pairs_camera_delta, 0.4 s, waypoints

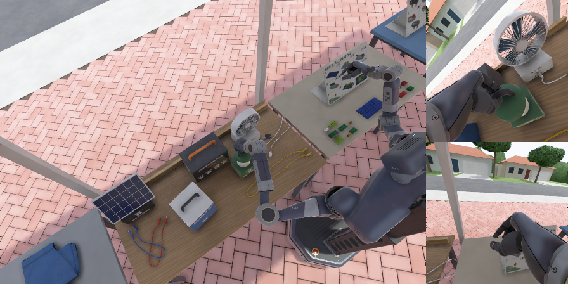R 746 -380 1324, -47 30 83, -13 -96 27, 0, tips 15 35 125, 16 58 125, 6 43 74, -10 40 66, -22 39 60. L 174 47 1324, 10 51 86, 58 67 -46, 0, tips 15 -40 123, 23 -54 125, 6 -52 124, -9 -41 57, -21 -41 52. Base. Camera 1426, -13 -48 -87

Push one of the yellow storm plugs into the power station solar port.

R: position x=+1 y=+1 z=-1 rotation rx=+0.0 ry=-0.1 rz=+0.0 grip=+1 thumb thumb_x=+0 thumb_y=+0 thumb_z=+0 index index_x=+0 index_y=+0 index_z=+0 middle middle_x=+0 middle_y=+0 middle_z=+0 ring ring_x=+0 ring_y=+0 ring_z=+0 little little_x=+0 little_y=+0 little_z=+0 | L: position x=+15 y=-14 z=-16 rotation rx=-0.1 ry=-1.2 rz=-2.1 grip=+1 thumb thumb_x=+7 thumb_y=-36 thumb_z=-21 index index_x=-4 index_y=+22 index_z=-11 middle middle_x=-1 middle_y=+17 middle_z=-12 ring ring_x=-1 ring_y=-1 ring_z=-1 little little_x=+0 little_y=-1 little_z=-1 | base forward=+0 left=+0 turn_left=+0.0
